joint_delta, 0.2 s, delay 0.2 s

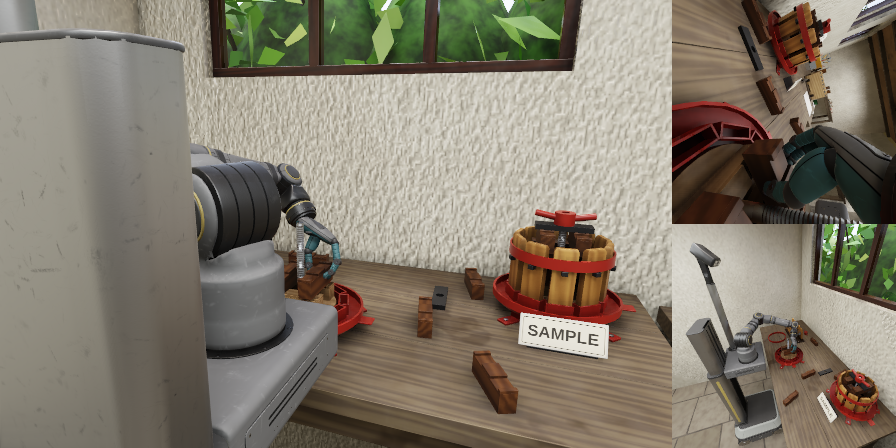R joints -67 80 -74 92 34 83 68, 412 32 110, -44 -4 -90, 2 -100 3, 22, tips 14 21 104, 21 56 105, 5 55 105. Torso joints 582. Base. Camera -389 -309 444, 90 34 -26, 36 -93 0

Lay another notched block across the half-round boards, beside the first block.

R496490492503492507496485t503529488i497486496m499486494
